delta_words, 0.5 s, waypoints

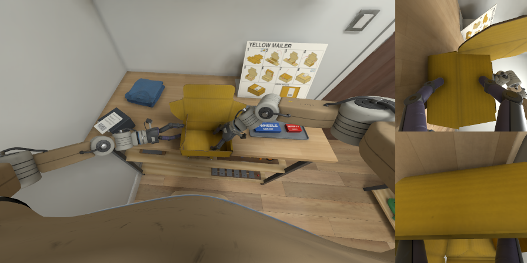R 82 582 322, -48 87 9, -20 -1 -98, 68, tips 0 -42 146, 0 42 147. L -83 517 333, 91 23 35, 25 -97 -1, 68, tips 0 43 146, 0 -42 147. Base. Head 5 57. Camera 600, 0 84 54, 100 0 0

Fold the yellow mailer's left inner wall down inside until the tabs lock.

R right 1 down 8 tipright 1 open 7t500496500i500502501 L right 15 down 6 away 6 tipaway 2 ccw 2 tipleft 20 close 1t500501500i500500500
